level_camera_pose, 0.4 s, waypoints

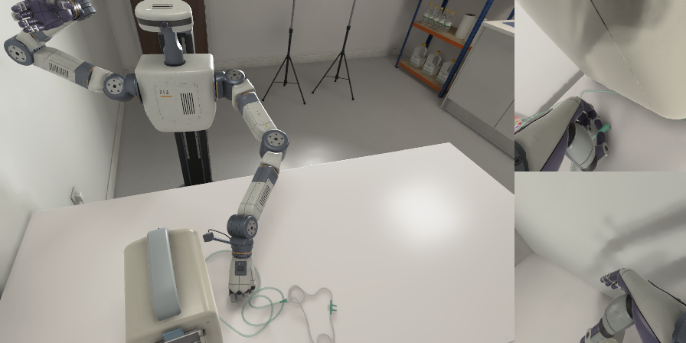R -535 214 810, 57 -15 -81, -81 0 -58, 96, tips 15 -12 123, 21 106 124, 4 106 125, -13 107 122, -28 104 102. L -35 882 374, 0 99 -14, -1 14 99, 0, tips 18 -35 106, 20 -54 108, 6 -43 66, -9 -40 59, -21 -40 54. Camera 1628, 2 69 73, 100 -3 0
R366554453557485419419500442096t500500500i500500500m500500500r500500500l500500500 L491720344500599486499514599000t500500500i500500500m500500500r500500500l500500500

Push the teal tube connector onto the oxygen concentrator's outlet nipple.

R366554452 L491718344500599486499514599000t500494497i501509495m500499497r500499498l500499498
